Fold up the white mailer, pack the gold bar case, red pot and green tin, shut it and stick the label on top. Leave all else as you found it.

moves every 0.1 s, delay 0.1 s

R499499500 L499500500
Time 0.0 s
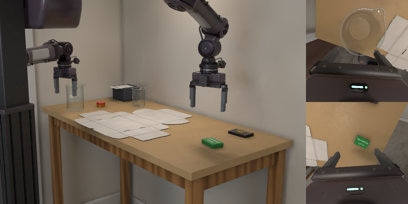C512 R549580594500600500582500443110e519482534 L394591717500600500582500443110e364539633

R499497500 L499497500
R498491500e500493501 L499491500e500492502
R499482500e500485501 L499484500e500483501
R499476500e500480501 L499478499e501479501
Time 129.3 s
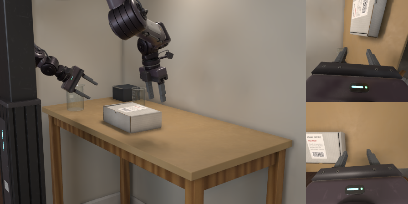C512 R504578622516598514564500423060e481501534 L433580680578555530456582463060e336486685

hold
hold
hold
hold
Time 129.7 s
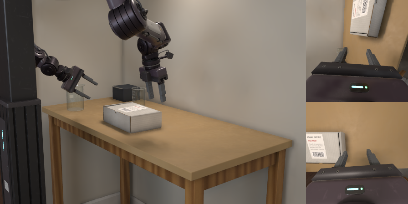C512 R504578622516598514564500423060e481501534 L433580680578555530456582463060e336486685

done
